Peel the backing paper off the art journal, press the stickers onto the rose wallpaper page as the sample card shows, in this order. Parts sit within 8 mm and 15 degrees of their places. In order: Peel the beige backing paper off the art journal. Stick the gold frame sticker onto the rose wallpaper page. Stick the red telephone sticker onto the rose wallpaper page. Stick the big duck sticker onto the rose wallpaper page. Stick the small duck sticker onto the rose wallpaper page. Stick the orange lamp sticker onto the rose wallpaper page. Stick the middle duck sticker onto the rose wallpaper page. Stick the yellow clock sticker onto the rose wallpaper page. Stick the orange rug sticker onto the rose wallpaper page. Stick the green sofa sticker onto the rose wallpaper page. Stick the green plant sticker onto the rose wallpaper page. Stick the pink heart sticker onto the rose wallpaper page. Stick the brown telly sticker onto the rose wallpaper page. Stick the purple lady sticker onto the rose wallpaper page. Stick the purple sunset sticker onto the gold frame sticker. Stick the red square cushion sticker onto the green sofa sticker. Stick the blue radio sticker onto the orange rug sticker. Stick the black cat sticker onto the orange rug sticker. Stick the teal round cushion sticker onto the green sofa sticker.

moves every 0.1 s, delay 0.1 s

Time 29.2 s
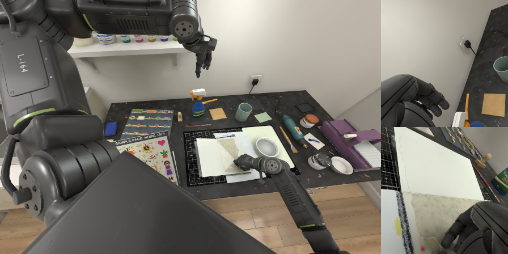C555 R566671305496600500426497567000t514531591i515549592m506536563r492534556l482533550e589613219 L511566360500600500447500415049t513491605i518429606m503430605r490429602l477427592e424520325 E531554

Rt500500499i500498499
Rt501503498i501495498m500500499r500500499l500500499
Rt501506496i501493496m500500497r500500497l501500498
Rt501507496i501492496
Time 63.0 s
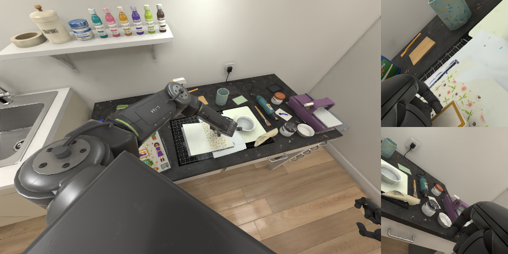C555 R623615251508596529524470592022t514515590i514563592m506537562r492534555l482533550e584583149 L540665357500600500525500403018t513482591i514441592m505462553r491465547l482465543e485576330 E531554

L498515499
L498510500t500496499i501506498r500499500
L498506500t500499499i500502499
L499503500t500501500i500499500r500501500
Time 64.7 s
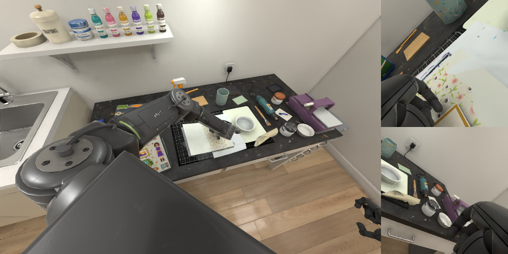C555 R623615251507595529524470592022t514515590i514563592m506537562r492534555l482533550e584582149 L540670357500600500525500403020t513484591i514439592m505464561r491466554l482467549e486578328 E531554

Li501505500r500500501l500500501
L499499500t499505500i500502499
L499501500t499503499i500505498m500500498r500500499l500500499
L499503500t500501500i500502500m500500499r500500501l500500501
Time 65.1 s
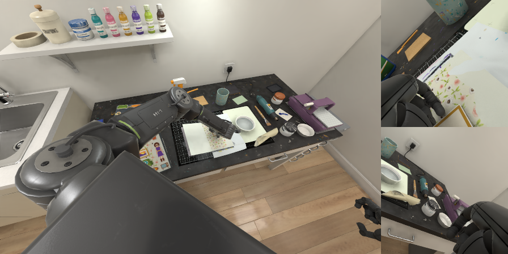C555 R623615251507595529524470592022t514515590i514563592m506537562r492534555l482533550e584582149 L540669357500600500525500403013t514479591i514443591m505463563r491466555l482467550e486578328 E531554

L499505499t500497500m500500501r500500501l500500501
L499507499t500498500m500500501r500500501l500500501
L499507499t500498499i500503499r500500499l500500499
L499506499t501495498i501505498m500500497r500500497l501500498
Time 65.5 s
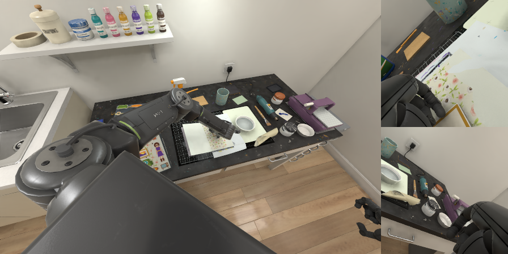C555 R623615251508595529524470592022t514515590i514563592m506537562r492534555l482533550e584582149 L540670358500600500525500403010t514478590i515445591m505464562r491466556l482467551e487579328 E531554

Lt501494498i501506498
Lm500500497r500500497l501500498
Li500502500m500500497l501500498
Lt500500501i500499501r500500498
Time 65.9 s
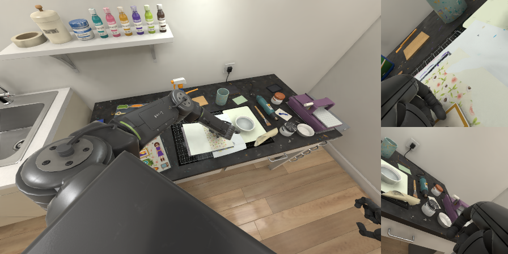C555 R623615251508595529524470592022t514515590i514563592m506537562r492534555l482533550e585583149 L540671358500600501525501403003t515472588i516451588m505464559r492466553l483467548e487580327 E531554

Lt500501502i499498502m500500497r500500498l500500498
Lt500502502i499497502
L499499499t500503502i499497503m500499499r500499499l500499499
L499494499i499496503m500500501r500499500l500499500
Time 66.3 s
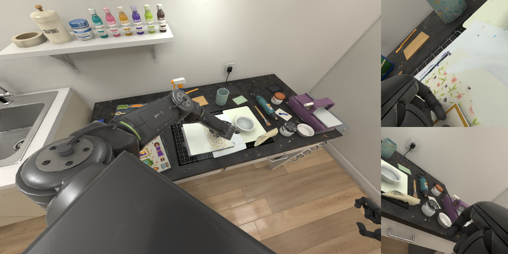C555 R623615251508595529524470592022t514515590i514563592m506537562r492534555l482533550e585583149 L540671358500600501525501403002t515472588i515450589m505463556r492466551l482467546e487580328 E531554

L498485499m500500503r500499501l500500501
L498474500t500502501
L498464500t500502501i500498500m500500503r500500502l500500501e492474513
L499458500t500504501i500496500m500500503l500500501
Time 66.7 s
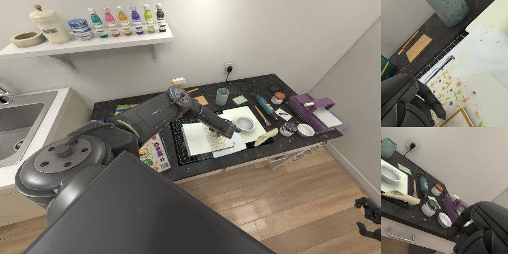C555 R623615251507596529524470592022t514515590i514563592m506537562r492534555l482533550e584582148 L540666357500600500525500403007t515475590i515446591m505463558r492466551l482467547e485577329 E531554

L499459500t499505500i499495500m500500504r500500502l500500503
L499463500r500500502l501501502
L499472499l500501502
L499480500r500500502l500500501
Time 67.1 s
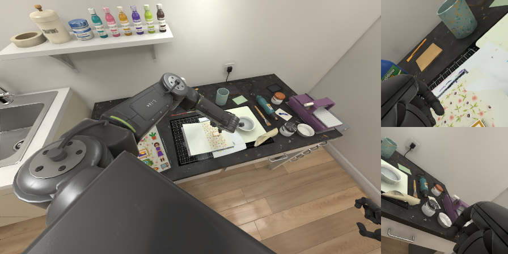C555 R623615251507595529524470592022t514515590i514563592m506537562r492534555l482533550e584582149 L540653358500600501525500403015t514480590i514441591m505464563r492466554l482467549e482567333 E531554

L499488499
hold
hold
hold
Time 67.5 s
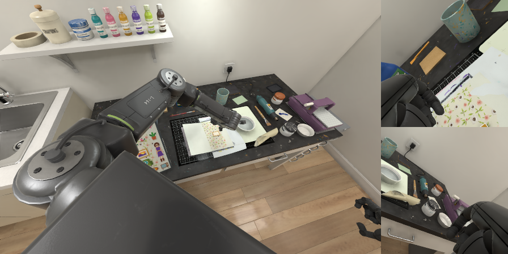C555 R623615251507595529524470592022t514515590i514563592m506537562r492534555l482533550e584582149 L540650357500600500525500403015t514480590i514441591m505464563r492466555l482467550e481566334 E531554

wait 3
L498500500
hold
hold
B501501503
B506504514
B512509529
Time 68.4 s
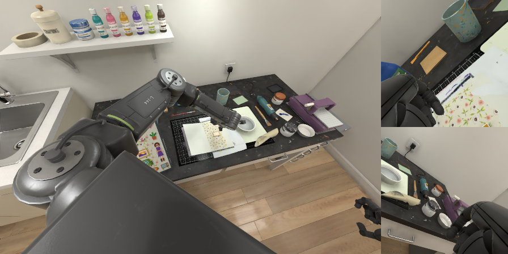C555 R623615251507595529524470592022t514515590i514563592m506537562r492534555l482533550e584583150 L540650358500600501525501403015t514480590i514441591m505464563r492466555l482467550e481566335 E531554

B517514543
B521518555
B525520564
B527522570
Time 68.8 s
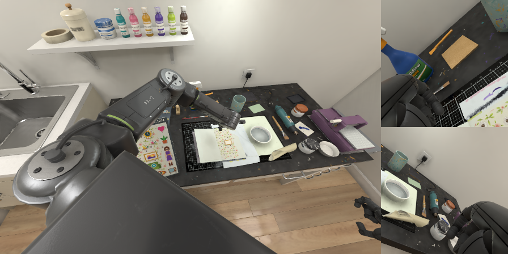C555 R622615251507595529524470592022t514515590i514563592m506537562r492534555l482533550e582583145 L539650358500600500525500403015t514480590i514441591m505464563r492466555l482467550e483566333 E531554

B528523572
B528523571
L498499499 B526521566
B522519558
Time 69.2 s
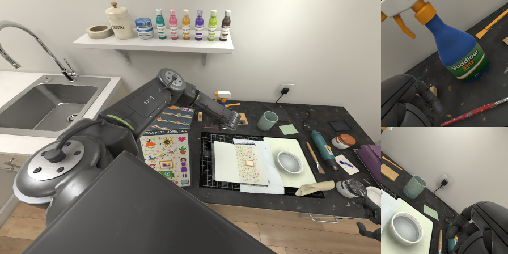C555 R623615250507596529524471592022t514515590i514563592m506537562r492534555l482533550e584582148 L539650357500600500525500403015t514480590i514441591m505464563r492466555l482467550e481566334 E531554

B518515547
B513510533
B507505518
hold
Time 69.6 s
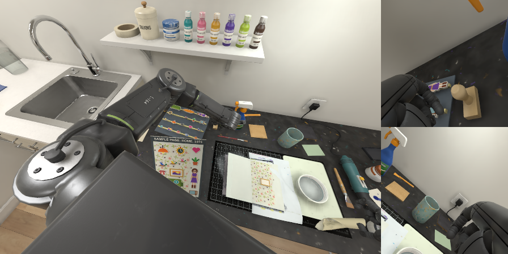C555 R623615250508596528524471592022t514515590i514563592m506537562r492534555l482533550e584582146 L540650357500600500525500403015t514480590i514441591m505464563r492466555l482467550e482565333 E531554

hold
hold
hold
hold
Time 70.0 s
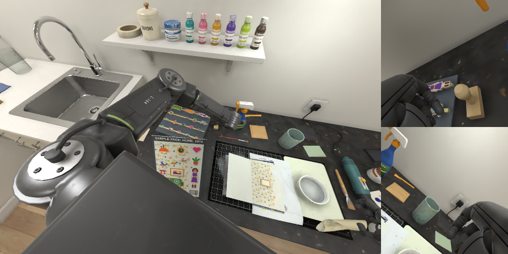C555 R623615251507595529524470592022t514515590i514563592m506537562r492534555l482533550e584582149 L540650358500600500525500403015t514480590i514441591m505464563r492466555l482467550e481566335 E531554

hold
hold
hold
hold
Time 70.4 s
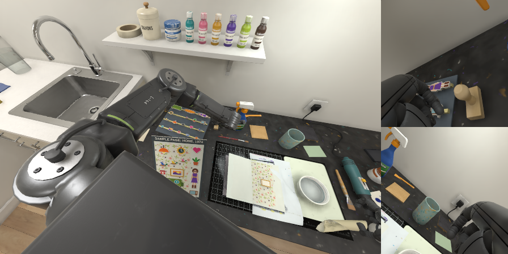C555 R623615250507595529524470592022t514515590i514563592m506537562r492534555l482533550e584582149 L540650357500600500525500403015t514480590i514441591m505464563r492466555l482467550e481566334 E531554

hold
hold
L494500500500501500500
L488500500500503500500
L477501501500507500500
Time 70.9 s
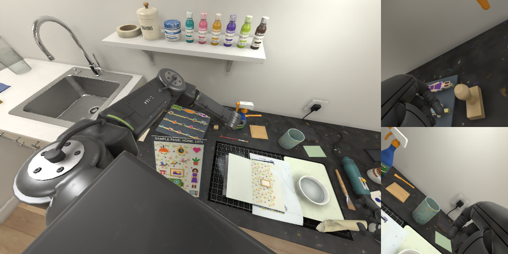C555 R623615251507595529524470592022t514515590i514563592m506537562r492534555l482533550e584582149 L539650357500600500525500403015t514480590i514441591m505464563r492466555l482467550e481566334 E531554

L466501501500510500500
L453503502500513500500
L443504503500516500500e444488510
L436505503499519500500e435488507
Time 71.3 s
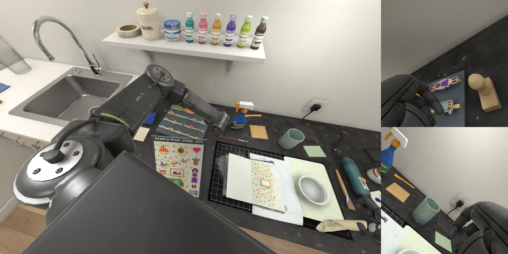C555 R623615251507595529524470592022t514515590i514563592m506537562r492534555l482533550e584582149 L526651358500600501511501401015t514480590i514441591m505464563r492466555l482467550e467563338 E531554

L433506502499520500500e426496501
L431508502499521500500e417505493
L432509502499521500500e414511484
L433510503500521500500
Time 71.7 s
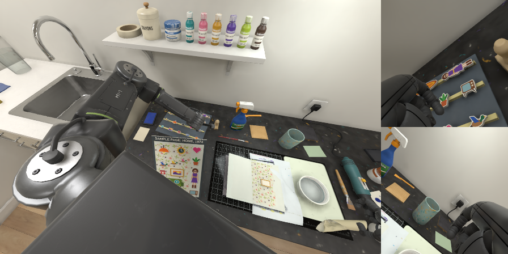C555 R623615251507595529524470592022t514515590i514563592m506537562r492534555l482533550e584582149 L508653359500600500492500400015t514480590i514441591m505464563r492466555l482467550e449562338 E531554

L437510503500520500500
L445510502500518500500e442501476
L454508502500515500500e455499479
L466506501500511500500
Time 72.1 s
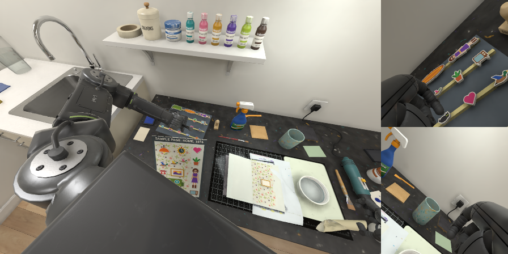C555 R623615251508595529524470592022t514515590i514563592m506537562r492534555l482533550e585582149 L489656360500600500470499405015t514480590i514441591m505464563r492466555l482467550e426564332 E531554

L476504501500507500500
L486503500500504500500
hold
hold
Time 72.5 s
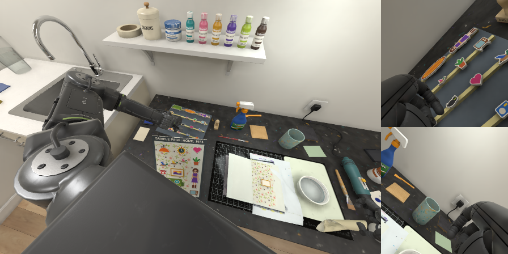C555 R623615251508596529524470592022t514515590i514563592m506537562r492534555l482533550e585582149 L482658361500600500463500407015t514480590i514441591m505464563r492466555l482467550e418563328 E531554

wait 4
L500499500
hold
hold
L501505499
L501511498501500499500
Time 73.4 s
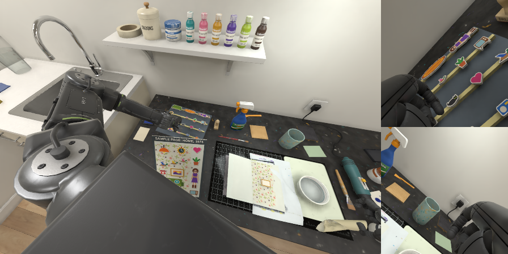C555 R623615251508596529524470592022t514515590i514563592m506537562r492534555l482533550e585582149 L481658361500600500462500407015t514480590i514441591m505464563r492466555l482467550e418563327 E531554

L501520498
L500527498
L500528498
L500526499
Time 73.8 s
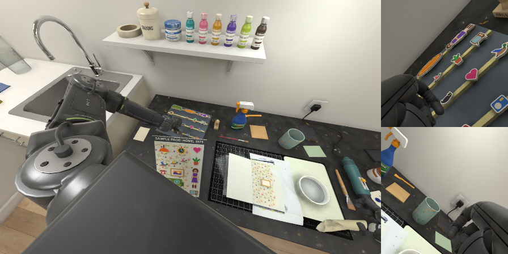C555 R623615251508596529524470592022t514515590i514563592m506537562r492534555l482533550e585582149 L482663361500600500462500407015t514480590i514441591m505464563r492466555l482467550e420567328 E531554

L500519499
L500514499
hold
hold
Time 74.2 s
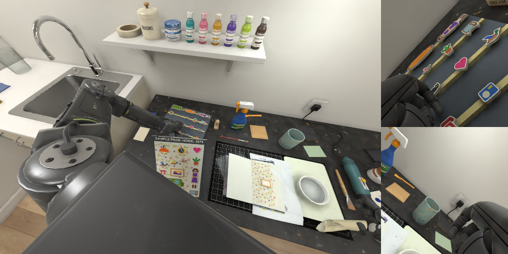C555 R623615251508596529524470592022t514515590i514563592m506537562r492534555l482533550e585582149 L482671361501600500462500407015t514480590i514441591m505464563r492466555l482467550e423572328 E531554

L499501499
Lt501498500i501503500
Lt501496500i501505500
hold
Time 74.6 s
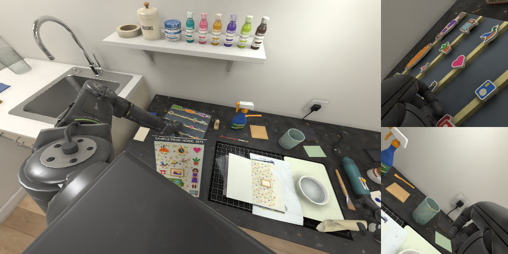C555 R623615251508596529524470592022t514515590i514563592m506537562r492534555l482533550e585582149 L482671361501600500462501407014t514480590i514442591m505464563r492466555l482467550e423572328 E531554

Lt500497500i500505500
Lt500502500i500505500
Li500505500
Lt500501500i500501500
